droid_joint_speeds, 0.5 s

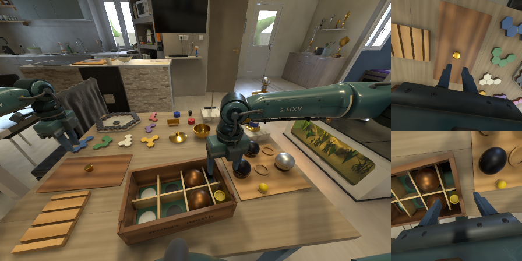R joints 109 39 -106 116 -77 80 -114, 392 -129 142, -1 1 -100, 13 -99 -1, 77. L joints 100 52 -99 66 -84 92 -77, 550 408 153, 0 1 -100, 100 -2 0, 26. Torso joints 321. Base. Camera 117 -10 487, 82 -9 -57, -11 -99 0

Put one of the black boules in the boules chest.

[-0.04, 0.33, -0.13, -0.39, -0.07, 0.04, -0.70, 0.30, 0.00, 0.00, 0.00, 0.00, 0.00, 0.00, 0.00, 0.77, -0.001, 0.000, 0.000, 0.000]
